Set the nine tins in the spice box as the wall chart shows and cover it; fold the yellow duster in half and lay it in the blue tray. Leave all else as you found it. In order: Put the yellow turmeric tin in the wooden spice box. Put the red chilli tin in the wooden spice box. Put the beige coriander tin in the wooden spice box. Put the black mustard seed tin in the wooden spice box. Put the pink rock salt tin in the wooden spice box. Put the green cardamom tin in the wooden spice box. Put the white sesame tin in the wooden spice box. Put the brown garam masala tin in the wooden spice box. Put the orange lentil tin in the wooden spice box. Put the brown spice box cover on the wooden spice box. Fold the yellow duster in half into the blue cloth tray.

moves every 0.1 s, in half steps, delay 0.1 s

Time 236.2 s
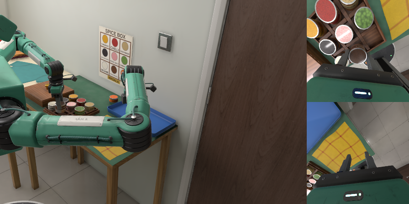C528 R491666515500600500536500407044e498622423 L393691574509600501514500401053e316623630

hold
hold
L500500500
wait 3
L499500498
L501504497
L501512497
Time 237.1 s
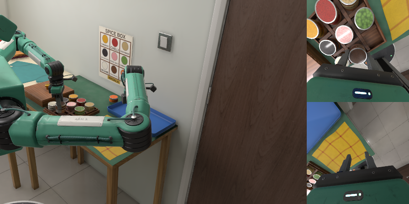C528 R491666515500600500536500407044e498622423 L393692574509600502514500401053e316623630

L499520498
L499524498
L499522498
L499516498
L497510499
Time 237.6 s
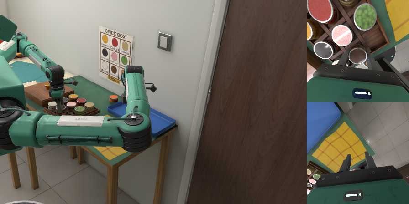C528 R491666515500600500536500407044e498622423 L394697574509600502514500401053e317626630

hold
hold
hold
L499498498500500500511
hold
hold
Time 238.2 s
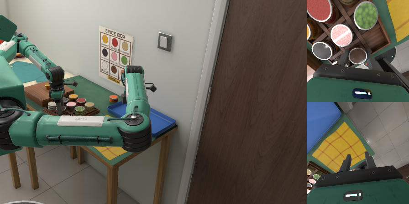C528 R491666515500600500536500407044e498622423 L394698574509600501514500401064e317626630

hold
L499488498
L499470498
L506458503500500500508
L518454515
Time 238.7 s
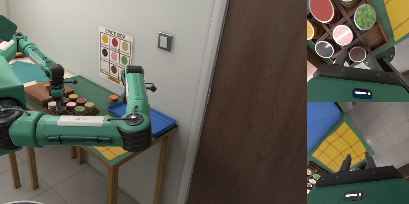C528 R491666515500600500536500407044e498622423 L394694574509600501514500401064e317625630

L538464529499502503500
L560482546e537486499
L573496557499502503500e542486501
L577498564501504502500
L580496564501504502500
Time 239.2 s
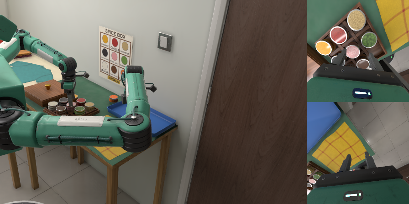C528 R491666515500600500536500407044e498622423 L408689586507600500513499401072e323621630

L580498564501502502500
L580498564501502502500
L580498564501504502500e563498493
L582498563501504502500e568496490
L582498563501502502500e572504488
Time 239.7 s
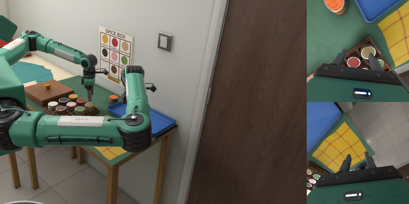C528 R491666515500600500536500407044e498622423 L430688604504600500509500400072e337621629

L580500564502502503500e572508485
L578500565502504503500e577506480
L576500562501504502500e577510477
L570502556501502502500e574514475
L554510545501502502500e563518477
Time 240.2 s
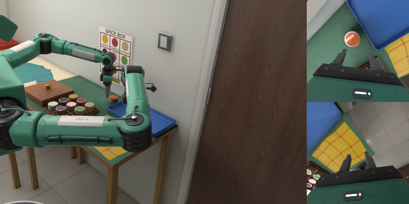C528 R491666515500600500536500407044e498622423 L452688621500600500507500400072e357622624

L530522524e539516484
L513522511
hold
hold
L497498499
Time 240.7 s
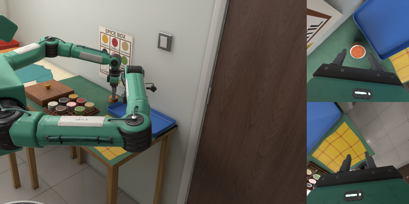C528 R491666515500600500536500407044e498622423 L458692626500600500506500400072e366625621

hold
hold
L497514499
L496530498
L496538498
L497532499500500500460
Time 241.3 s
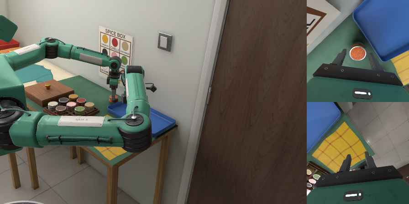C528 R491666515500600500536500407044e498622423 L458696626500600500506500400072e366627621

L497516499500500500460
L499500498499500498460
L499494498501500497460
L499496498500500500490
L499496498500500500490
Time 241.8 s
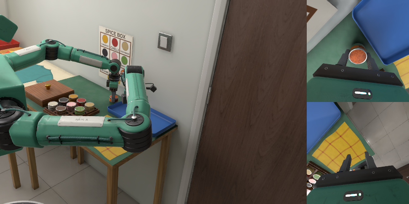C528 R491666515500600500536500407044e498622423 L458700626500600500506500400053e366629621

L499496498500500500490
hold
hold
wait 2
L497478499
L497454499
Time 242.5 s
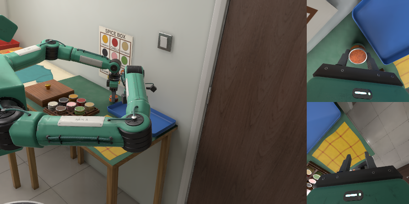C528 R491666515500600500536500407044e498622423 L458699626500600500506500400053e366629621

L496430498e499470498
L493422492e496460498
L482436478
L467462459500498500500
L448482440
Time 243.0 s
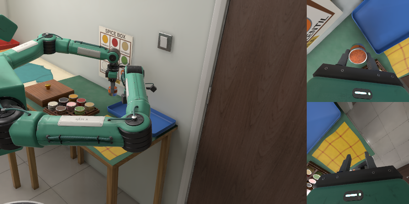C528 R491666515500600500536500407044e498621423 L455683623500600500506500400053e363621622

L436492424500496500500
L429498416e454488513
L430498414498496501500
L429498412
L431498415498496501500
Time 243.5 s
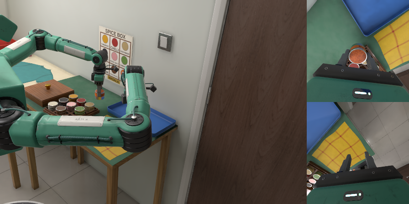C528 R491666515500600500536500407044e498622423 L438682602500600500509500400053e350617626

L431498415e471492506
L428498415498496501500
L430498414
L430498414500496500500
L432500417e497494499
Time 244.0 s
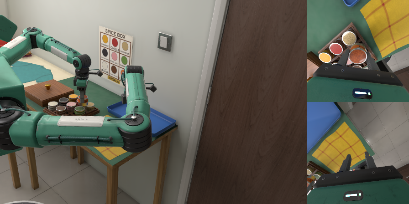C528 R491666515500600500536500407044e498622423 L420682579501600500512500401053e342616628

L438502423499498503500e505490497
L455516443
L471534463498498501500
L487542482
L494538494
